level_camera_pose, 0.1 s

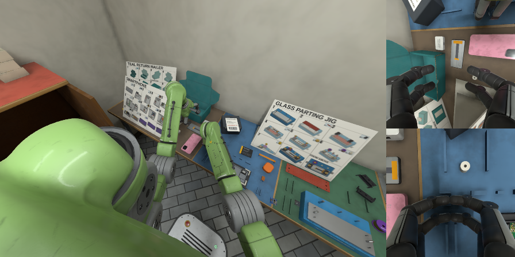R 119 684 429, 17 95 26, 84 0 -54, 0, tips 18 -8 130, 18 5 130, -18 6 130, -18 -7 130. L -14 535 548, 24 90 37, -49 44 -76, 59, tips 18 37 138, 18 -37 138, -18 -38 138, -18 38 138. Base. Camera 698, 0 76 65, 100 0 0
R530671357517595526584500446000t500500500i500500500m500500500r500500500 L497634387524590537451544424059t500500500i500500500m500500500r500500500 B500500500

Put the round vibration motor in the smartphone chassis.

R530670356519594529584500446004t500495500i500506500m500506500r500495500 Li500500499
